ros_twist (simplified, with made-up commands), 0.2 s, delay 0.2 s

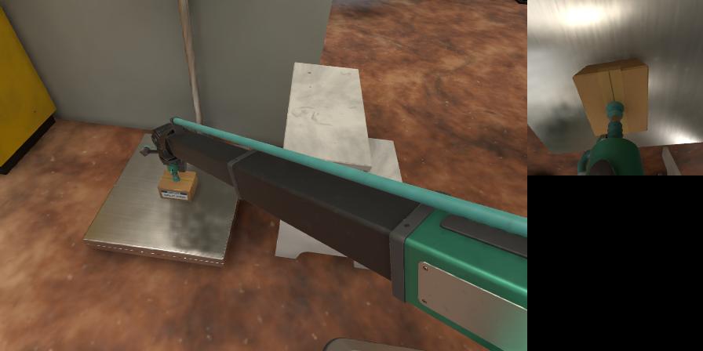R 715 738 141, 0 0 -100, 99 10 0, 40. Camera 57 390 957, 66 5 -75, 13 -99 5

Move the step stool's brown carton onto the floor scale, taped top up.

twist: {linear: {x: -0.007, y: -0.007, z: 0.115}, angular: {x: 0.37, y: -0.35, z: 0.00}}
gripper: {position: 0.040}
